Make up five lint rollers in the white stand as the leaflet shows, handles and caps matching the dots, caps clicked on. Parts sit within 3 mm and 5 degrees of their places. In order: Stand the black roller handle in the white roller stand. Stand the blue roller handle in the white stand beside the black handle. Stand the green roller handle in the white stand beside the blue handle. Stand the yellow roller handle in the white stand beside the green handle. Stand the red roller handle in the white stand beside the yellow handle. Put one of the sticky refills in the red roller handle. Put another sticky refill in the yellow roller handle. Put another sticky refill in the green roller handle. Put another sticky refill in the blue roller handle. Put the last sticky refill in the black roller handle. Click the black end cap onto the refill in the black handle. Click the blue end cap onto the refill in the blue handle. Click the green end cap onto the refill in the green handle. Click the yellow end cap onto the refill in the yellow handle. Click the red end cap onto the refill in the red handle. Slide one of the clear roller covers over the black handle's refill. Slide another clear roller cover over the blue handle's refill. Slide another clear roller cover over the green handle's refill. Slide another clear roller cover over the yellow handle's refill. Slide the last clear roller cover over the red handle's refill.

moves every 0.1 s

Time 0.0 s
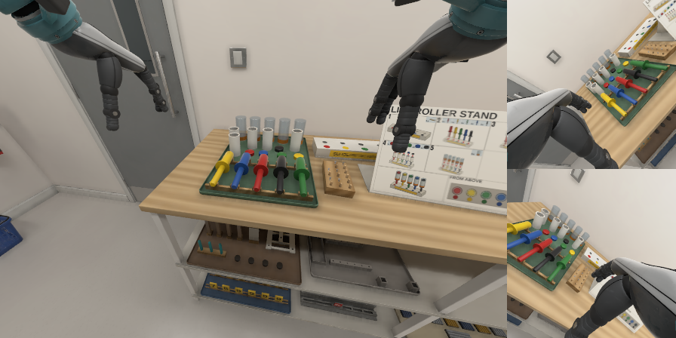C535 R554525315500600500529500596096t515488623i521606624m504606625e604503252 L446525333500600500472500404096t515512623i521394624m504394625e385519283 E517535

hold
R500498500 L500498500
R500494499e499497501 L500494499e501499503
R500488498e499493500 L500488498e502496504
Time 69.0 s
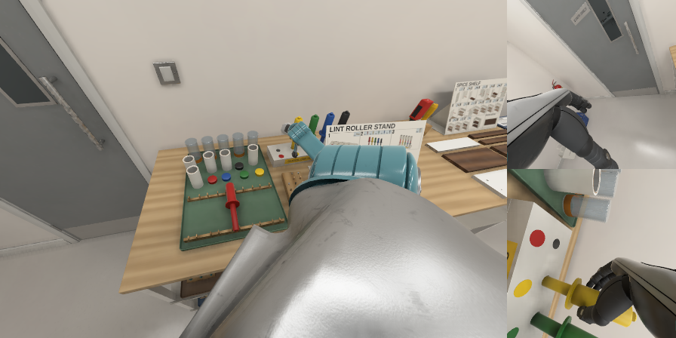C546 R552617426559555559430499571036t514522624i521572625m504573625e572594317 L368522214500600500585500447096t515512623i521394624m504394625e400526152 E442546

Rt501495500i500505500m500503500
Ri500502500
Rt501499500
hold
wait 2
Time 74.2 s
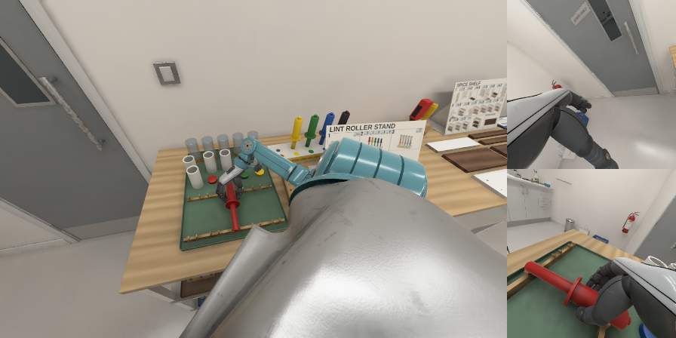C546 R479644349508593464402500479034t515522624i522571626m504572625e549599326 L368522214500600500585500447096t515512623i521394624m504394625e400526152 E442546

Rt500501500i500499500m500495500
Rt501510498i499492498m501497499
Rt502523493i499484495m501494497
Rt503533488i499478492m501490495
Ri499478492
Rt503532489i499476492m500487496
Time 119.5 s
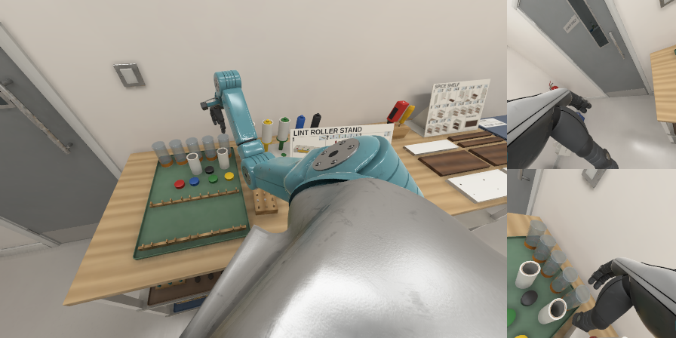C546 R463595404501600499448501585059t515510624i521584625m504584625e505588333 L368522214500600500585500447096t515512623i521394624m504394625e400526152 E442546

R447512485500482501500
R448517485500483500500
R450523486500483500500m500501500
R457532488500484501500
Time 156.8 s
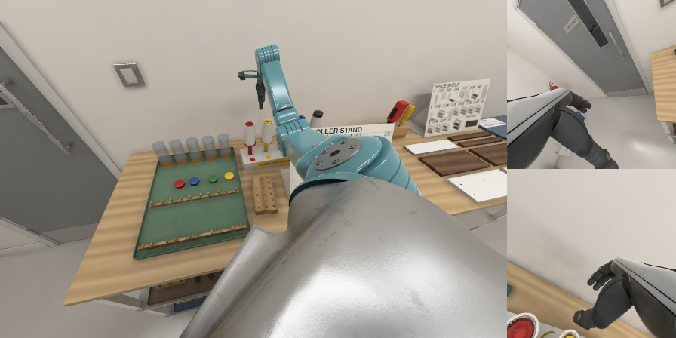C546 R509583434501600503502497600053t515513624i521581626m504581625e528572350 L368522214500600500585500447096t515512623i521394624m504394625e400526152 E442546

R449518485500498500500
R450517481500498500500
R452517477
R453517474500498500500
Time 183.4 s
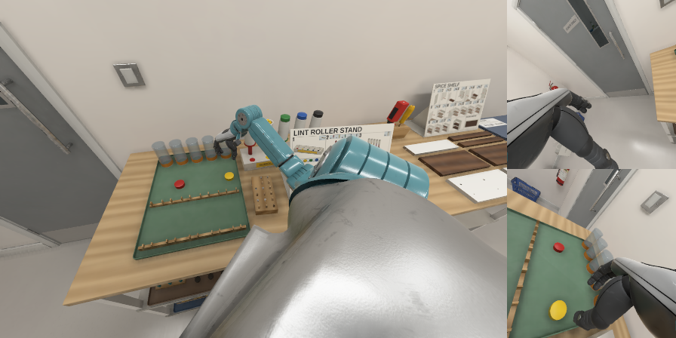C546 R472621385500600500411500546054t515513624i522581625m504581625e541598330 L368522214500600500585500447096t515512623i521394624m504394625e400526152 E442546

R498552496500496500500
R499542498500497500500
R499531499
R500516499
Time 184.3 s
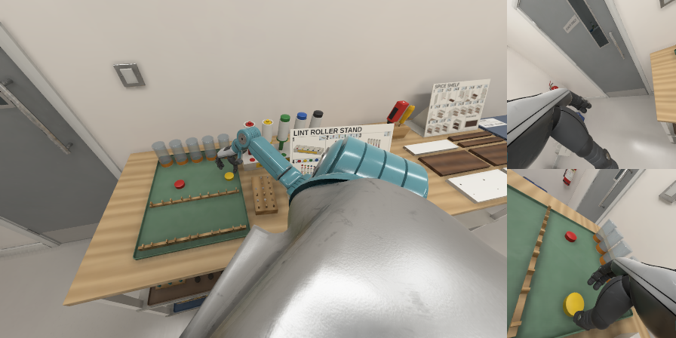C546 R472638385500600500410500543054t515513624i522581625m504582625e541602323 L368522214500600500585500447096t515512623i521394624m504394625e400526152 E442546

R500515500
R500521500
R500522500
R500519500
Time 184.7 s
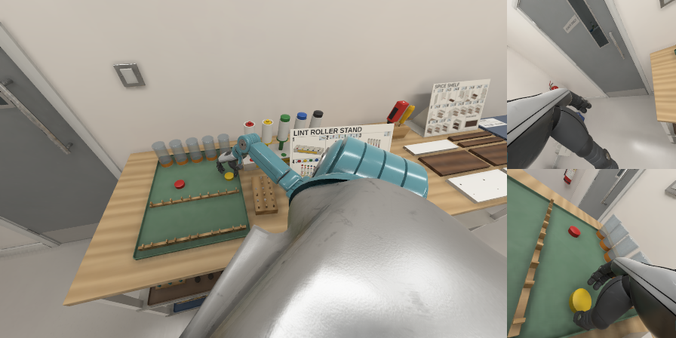C546 R472645385500600500410500543054t515513624i522581625m504582625e540603322 L368522214500600500585500447096t515512623i521394624m504394625e400526152 E442546

R500514500
hold
R500502500
hold
Rt500506500i500494500m500495500
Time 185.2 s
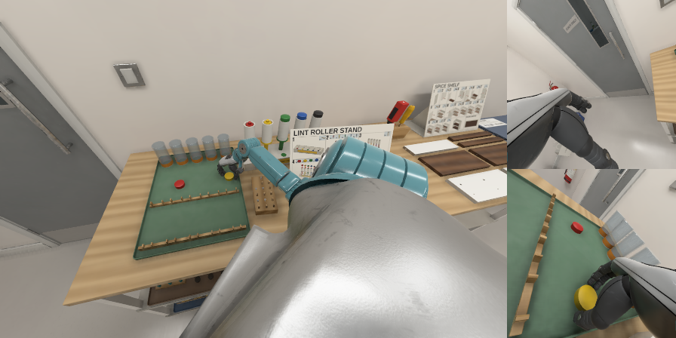C546 R472650385500600500410500543054t515513624i522581625m504582625e540604321 L368522214500600500585500447096t515512623i521394624m504394625e400526152 E442546

Rt500512500i500489500m500489500
Rt500512500i500488500m500488500
Rt500507500i500496500
Rt501507499i499495499m500501500
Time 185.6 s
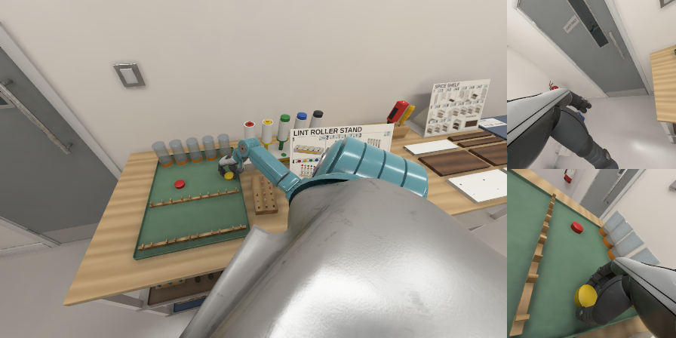C546 R472650385500600500410500543037t515520624i522573626m504572625e540604321 L368522214500600500585500447096t515512623i521394624m504394625e400526152 E442546

Rt502520495i499487496m500498498
Rt503531490i499480494m500493497
Rt503530490i499479494m500491497
Rt503531489i499476493m500489497
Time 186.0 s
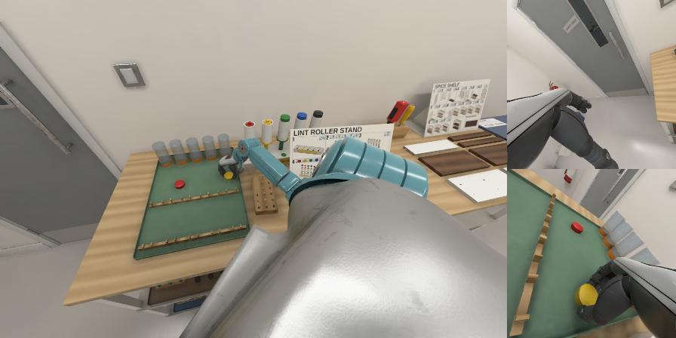C546 R472650385500600500410500543034t515523624i521573625m504572624e540604321 L368522214500600500585500447096t515512623i521394624m504394625e400526152 E442546

Rt503531490
hold
hold
hold
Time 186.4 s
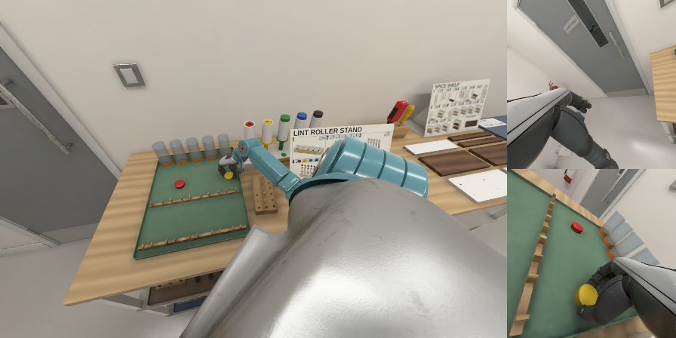C546 R472650385500600500410500543034t515523624i522572625m503571624e540604321 L368522214500600500585500447096t515512623i521394624m504394625e400526152 E442546

R500488500
R500475500
R500461501
R501453501
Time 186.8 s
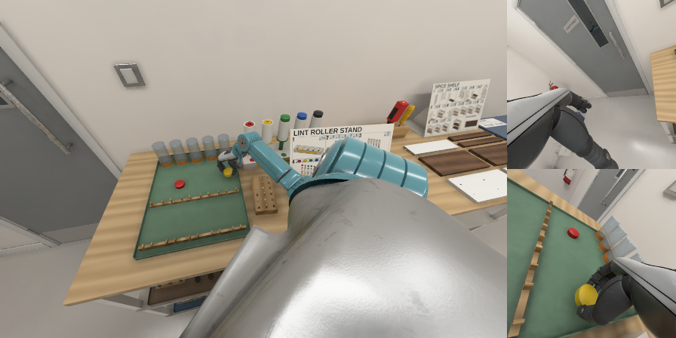C546 R472640385500600500410500543034t515523624i522572625m503571624e541602323 L368522214500600500585500447096t515512623i521394624m504394625e400526152 E442546

R501448501
R502447502e498489515
R503448503
R504448503
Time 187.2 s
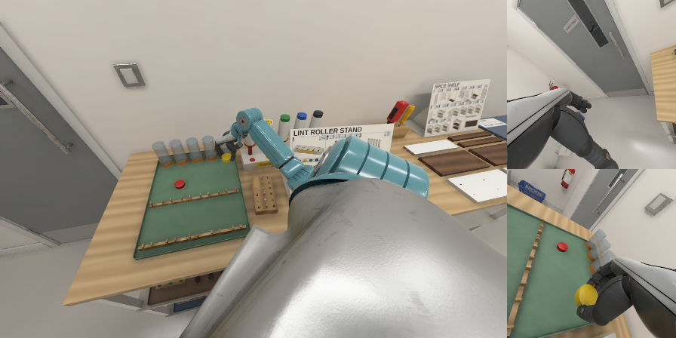C546 R473618385500600500410500543034t515523624i522572625m503571624e541598330 L368522214500600500585500447096t515512623i521394624m504394625e400526152 E442546

R506448505
R508448507
R513451511
R518455515
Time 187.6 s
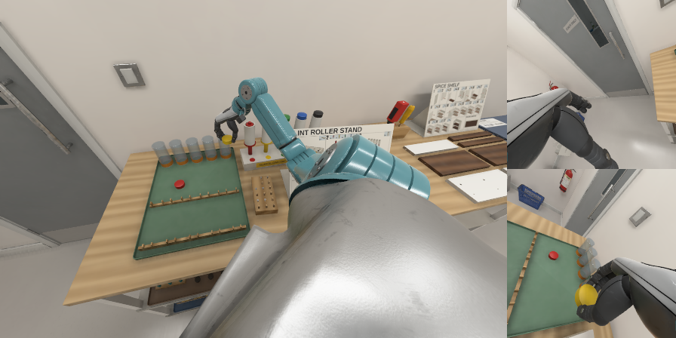C546 R477596388500600500410500543034t515523624i522572625m503571624e540589339 L368522214500600500585500447096t515512623i521394624m504394625e400526152 E442546

R527469522
R535483528
R540493531
R541497533
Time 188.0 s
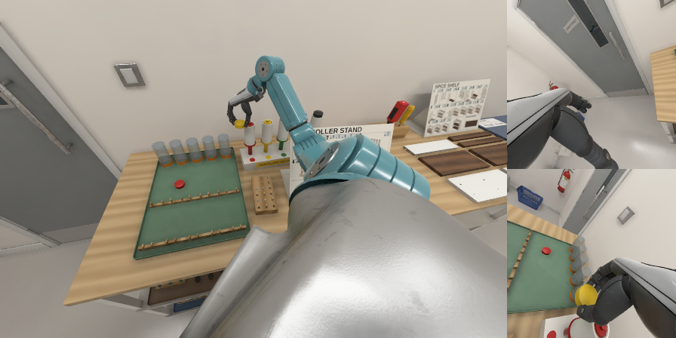C546 R488587398500600500410500543034t515523624i522572625m503571624e545580344 L368522214500600500585500447096t515512623i521394624m504394625e400526152 E442546

R541499533
R541500533
R541501532
R539502530
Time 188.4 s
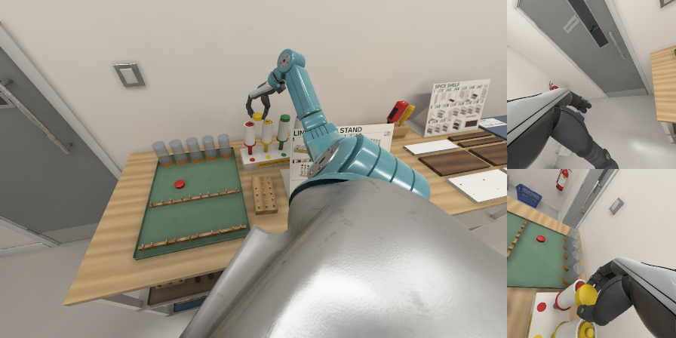C546 R506587412500600499410500543034t515523624i522572625m503571624e550572347 L368522214500600500585500447096t515512623i521394624m504394625e400526152 E442546

R529506523
R518510515
R508507507
R502502502
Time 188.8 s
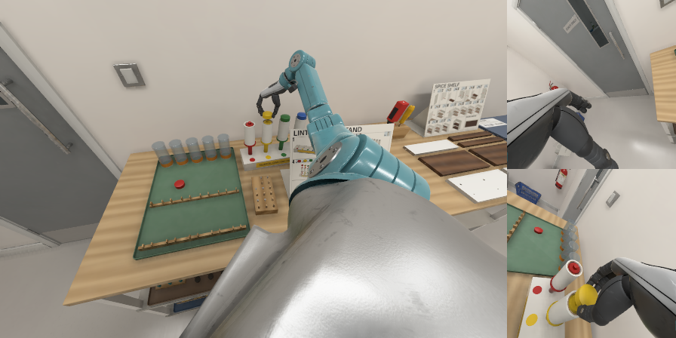C546 R517590420500600500410500543034t515523624i522572625m503571624e552568349 L368522214500600500585500447096t515512623i521394624m504394625e400526152 E442546

hold
hold
R500502500t504532489m501491498
R500504499499500500500
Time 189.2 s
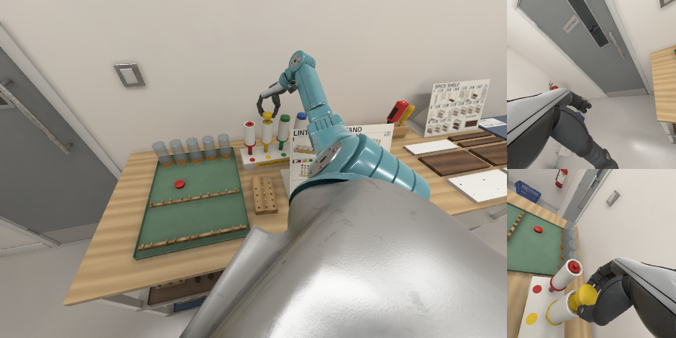C546 R517590420500600500410500543034t515523624i522572625m504571625e552568349 L368522214500600500585500447096t515512623i521394624m504394625e400526152 E442546

R500506499498500501500
R500506499
R501505499499500500500
R501505499499500500500
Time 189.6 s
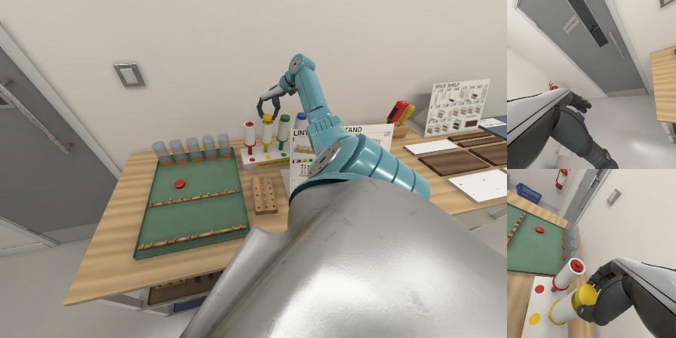C546 R517592420500600498410501543034t515523624i522572625m504571625e552569349 L368522214500600500585500447096t515512623i521394624m504394625e400526152 E442546

R500506500
R500506500
R500506500
R500506500
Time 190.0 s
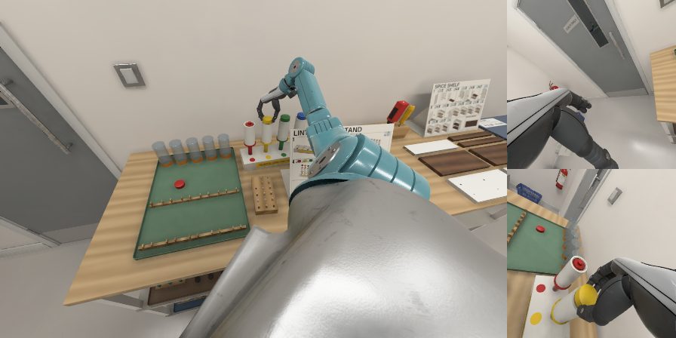C546 R517595420499600497410501543034t515523624i522572625m504571625e552570348 L368522214500600500585500447096t515512623i521394624m504394625e400526152 E442546

R500506500
R500507500
R500509500
R500511500
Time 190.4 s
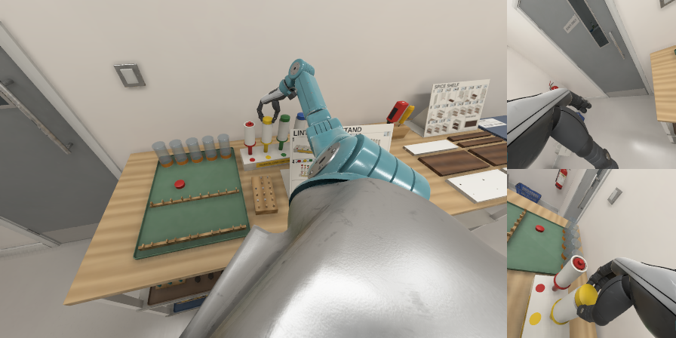C546 R517595420499600498410500543033t515523624i522572625m504571625e552570348 L368522214500600500585500447096t515512623i521394624m504394625e400526153 E442546

R500513500
R500516500
R500517500
R500518500
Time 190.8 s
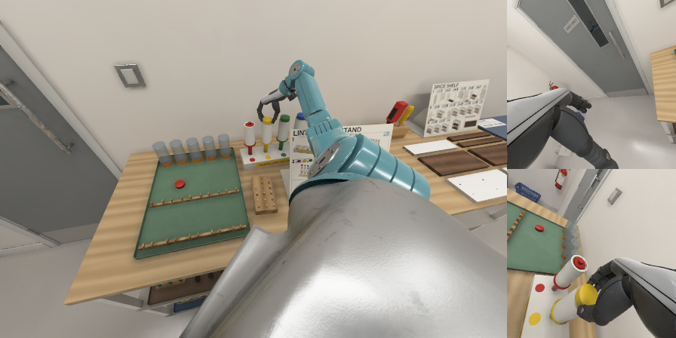C546 R517596421498600499410499543033t515523624i522572625m504571625e552571349 L368523214500600500585500447096t515512623i521394624m504394625e400526153 E442546

hold
R500502502499500500500
R500502501
R499503501499500500500
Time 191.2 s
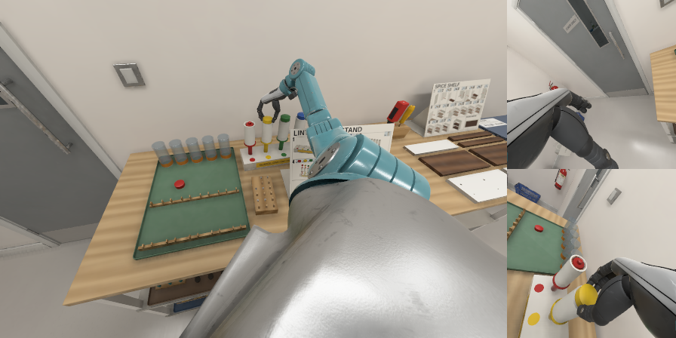C546 R517595420498600499410499543033t515523624i522572625m504571625e552570348 L368522214500600500585500447096t515512623i521394624m504394625e400526152 E442546

hold
hold
hold
R500503499499500499500
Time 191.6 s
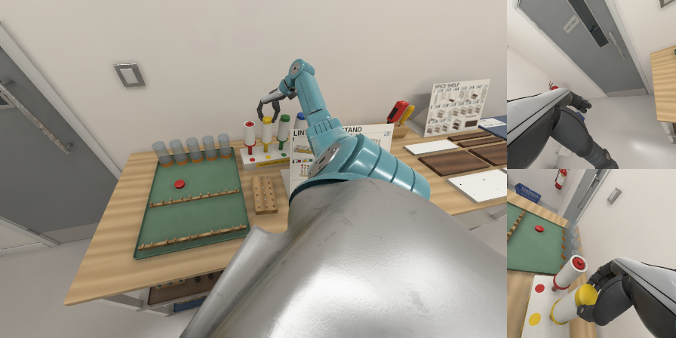C546 R517596420499600498410500543033t515523624i522572625m504571625e552570348 L368522214500600500585500447096t515512623i521394624m504394625e400526152 E442546

R501502498t502524493i499483496m500493498
Rt501508498i499494499m500497499
Rt500499500i500501500m500501500
Rt500499500i500501500
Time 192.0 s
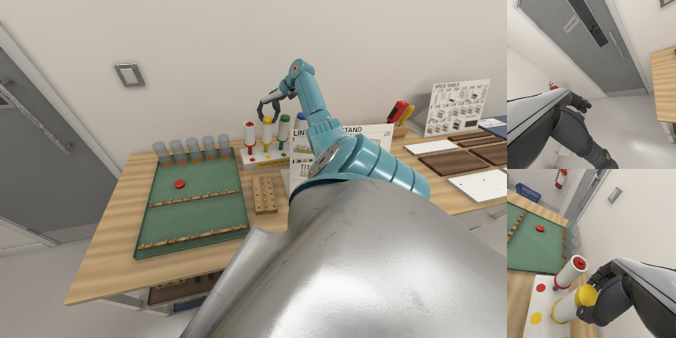C546 R517596420499600498410500543037t515521624i522573625m504572625e552570348 L368522214500600500585500447096t515512623i521394624m504394625e400526152 E442546

Rt500499500i500502500m500502500
Rt500499500i500502500m500503500
Rt500494500i500505500m500506500
Rt500492500i500508500m500510501
Ri499506500m501510501
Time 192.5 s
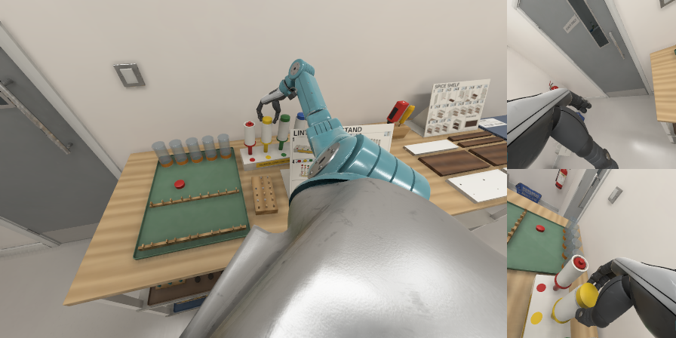C546 R517596420499600497410500543047t515516624i522579625m504578625e552570348 L368522214500600500585500447096t515512623i521394624m504394625e400526152 E442546

Rt501497500m501508501
hold
Ri500499500m500498500
Ri500498500m500495500
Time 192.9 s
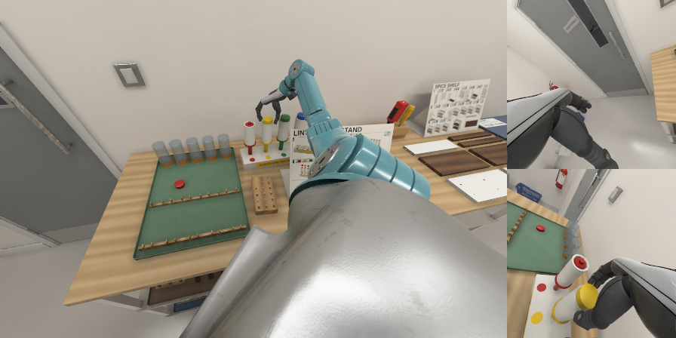C546 R517596420499600497410501543056t515513624i521582625m505585626e552571348 L368522214500600500585500447096t515512623i521394624m504394625e400526152 E442546

hold
hold
hold
hold
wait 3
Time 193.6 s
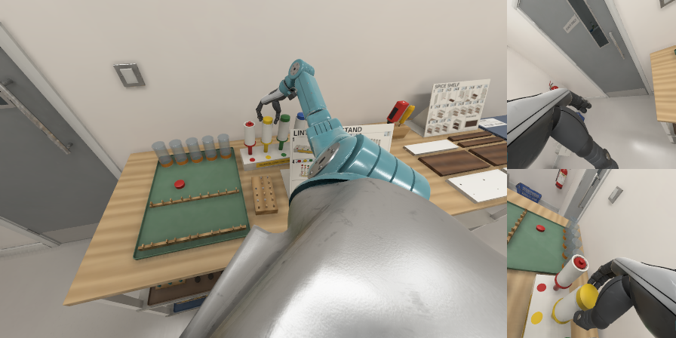C546 R517596420499600497410501543052t515513624i521580625m505581626e552570348 L368522214500600500585500447096t515512623i521394624m504394625e400526152 E442546

R501486501
R499473500
R487465495
R473467488
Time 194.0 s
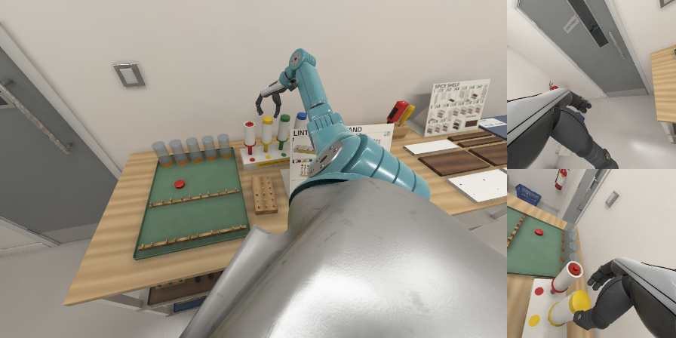C546 R517589420500600497410501543052t515513624i521580625m505580626e551567349 L368522214500600500585500447096t515512623i521394624m504394625e400526152 E442546

R461480482500501500500
R452498478500502500500
R450511476500503500500
R450516477i500501500
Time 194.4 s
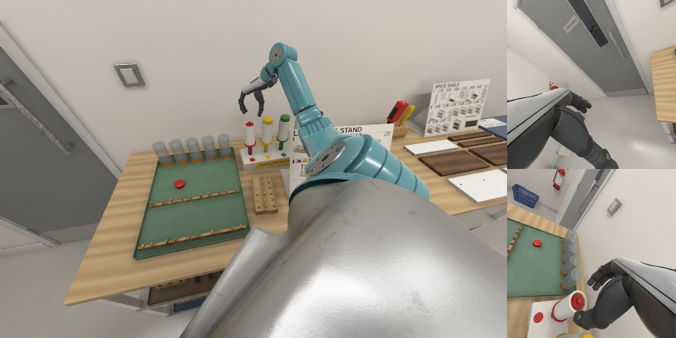C546 R497583410500600498411501546052t515513624i521580625m505580626e546572349 L368522214500600500585500447096t515512623i521394624m504394625e400526152 E442546

R451518477500502500500
R451518477500502500500
R451519477500502501500
R451519477500502501500m500501500
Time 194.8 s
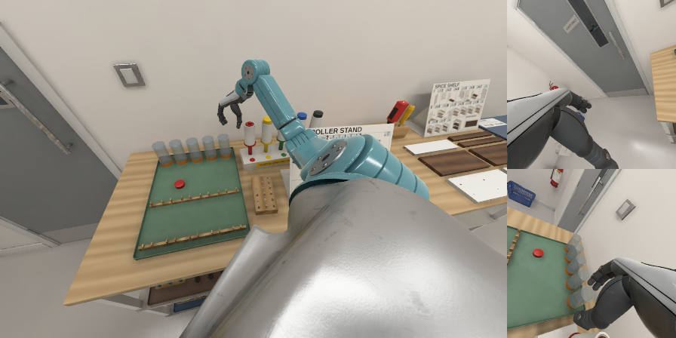C546 R478590402501600498412501548053t515513624i521581625m505580626e537580346 L368522214500600500585500447096t515512623i521394624m504394625e400526152 E442546

R451519477500502500500
R451519476500502500500
R451518476501502500500
R452519477501502500500t500499500
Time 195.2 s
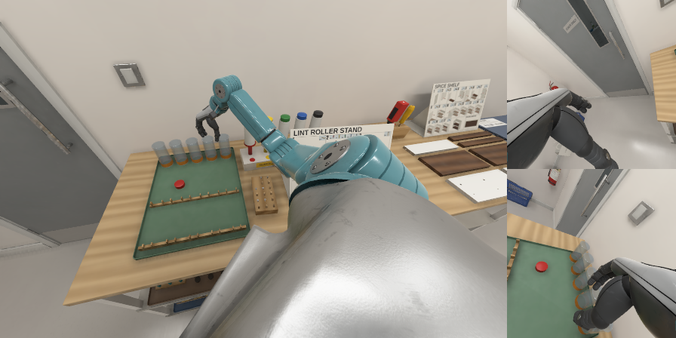C546 R455599390501600498414502551053t515513624i521581625m505581626e526585342 L368522214500600500585500447096t515512623i521394624m504394625e400526152 E442546

R451519477500503500500
R452520477
R453523477501502500500
R456528478501502500500
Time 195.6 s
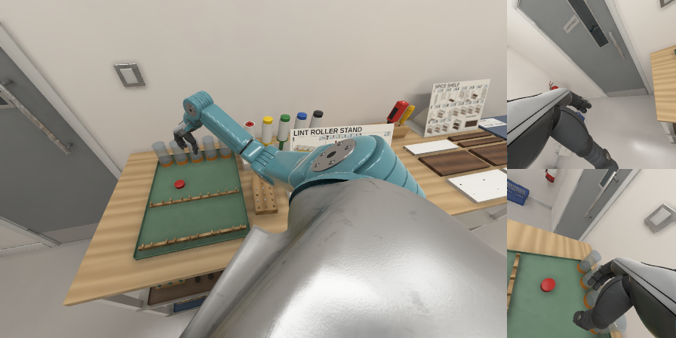C546 R434608380501600498416502554054t515512624i521581625m505581626e512588337 L368522214500600500585500447096t515512623i521394624m504394625e400526152 E442546

R460535480501502501500
R466541483500502501500
R474547487500502500500
R482549491501502500500
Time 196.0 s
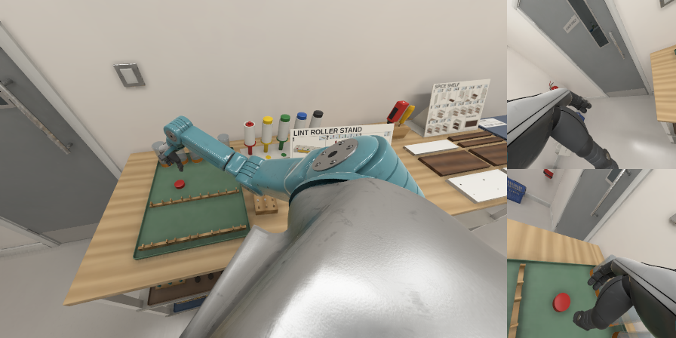C546 R419625373501600498418502557054t515512624i521581625m505581626e502590329 L368522214500600500585500447096t515512623i521394624m504394625e400526152 E442546

R491544495
R497533498
R500518500
R501506500
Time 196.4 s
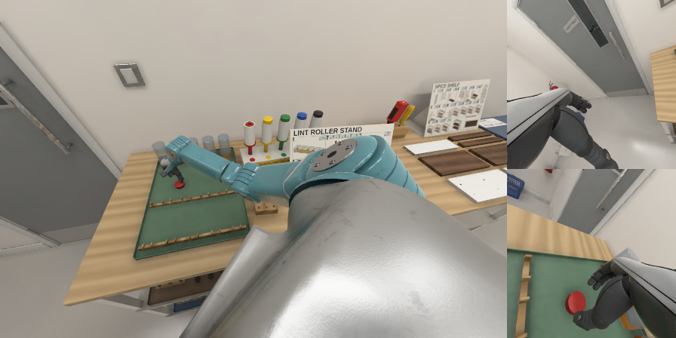C546 R417639372501600499418501557054t515512624i521581625m505581626e500592325 L368522214500600500585500447096t515512623i521394624m504394625e400526152 E442546

R501501500
hold
R500502501
R499512502500501501500
